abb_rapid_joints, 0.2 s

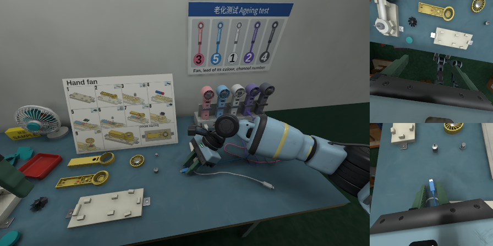R joints 103 35 -78 95 103 -66 -50, 513 -49 22, -13 60 -79, 98 21 0, 25. L joints 151 69 -87 129 118 -106 64, 357 300 235, 0 0 -100, 0 -100 0, 110. Torso joints 340. Base. Camera 222 -9 453, 78 -8 -61, -10 -99 0
T_ROB_R: MoveAbsJ [103.0,34.9,-78.5,94.5,103.0,-65.7,-50.0], vmax, fine, tool0;
T_ROB_R: g_MoveTo 25.2;
T_ROB_L: MoveAbsJ [150.9,68.6,-87.5,128.5,117.6,-105.9,64.2], vmax, fine, tool0;
T_ROB_L: g_MoveTo 110.0;
Set_torso [340.2];
Set_base [0.0,0.0,0.0];

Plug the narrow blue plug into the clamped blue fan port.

T_ROB_R: MoveAbsJ [102.8,34.9,-79.6,94.1,103.0,-64.5,-50.7], vmax, fine, tool0;
T_ROB_L: MoveAbsJ [150.8,68.7,-87.5,128.6,117.5,-105.8,64.1], vmax, fine, tool0;
